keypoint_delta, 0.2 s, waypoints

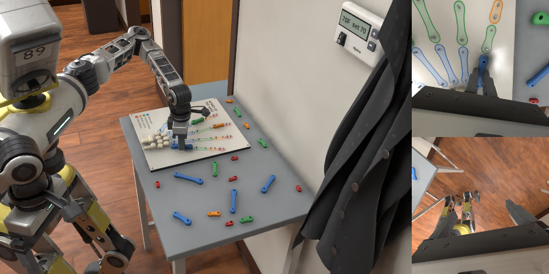R -281 615 442, 0 100 0, -24 0 -97, 110. L -72 883 1044, 0 100 0, -4 0 -100, 11. Base. Camera 910, 1 63 78, 100 -1 0

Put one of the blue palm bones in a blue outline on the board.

R500500500 L500501500499499485500500515 B500500500
